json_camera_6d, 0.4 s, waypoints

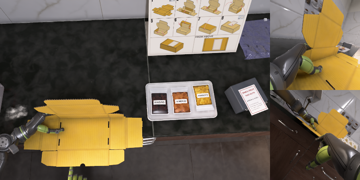R -248 368 973, -18 -33 93, -19 -91 -36, 70, tips 15 -12 123, 15 102 125, 6 43 74, -10 40 66, -21 39 60. L -304 132 977, 87 13 47, -21 97 11, 52, tips 20 -15 124, 21 -82 125, 4 -82 125, -13 -79 122, -28 -81 109. Base. Camera 1842, 1 -33 -94
{"right": {"position": [-0.248, 0.368, 0.973], "rotation": [-0.965, 0.242, -0.098, -0.192, -0.912, -0.361], "gripper": 0.070, "thumb": [0.015, -0.012, 0.123], "index": [0.015, 0.102, 0.125], "middle": [0.006, 0.043, 0.074], "ring": [-0.010, 0.040, 0.066], "little": [-0.021, 0.039, 0.060]}, "left": {"position": [-0.304, 0.132, 0.977], "rotation": [0.444, 0.198, -0.874, -0.207, 0.972, 0.114], "gripper": 0.052, "thumb": [0.020, -0.015, 0.124], "index": [0.021, -0.082, 0.125], "middle": [0.004, -0.082, 0.125], "ring": [-0.013, -0.079, 0.122], "little": [-0.028, -0.081, 0.109]}, "base": [0.000, 0.000, 0.000]}

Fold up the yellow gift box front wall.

{"right": {"position": [-0.247, 0.366, 0.975], "rotation": [-0.965, 0.243, -0.095, -0.197, -0.917, -0.346], "gripper": 0.070, "thumb": [0.015, -0.012, 0.123], "index": [0.015, 0.105, 0.124], "middle": [0.006, 0.043, 0.075], "ring": [-0.010, 0.041, 0.066], "little": [-0.021, 0.038, 0.060]}, "left": {"position": [-0.301, 0.138, 0.986], "rotation": [0.454, 0.211, -0.866, -0.214, 0.969, 0.124], "gripper": 0.040, "thumb": [0.016, -0.021, 0.124], "index": [0.021, -0.074, 0.126], "middle": [0.004, -0.075, 0.125], "ring": [-0.013, -0.072, 0.122], "little": [-0.028, -0.074, 0.109]}, "base": [0.000, 0.000, 0.001]}
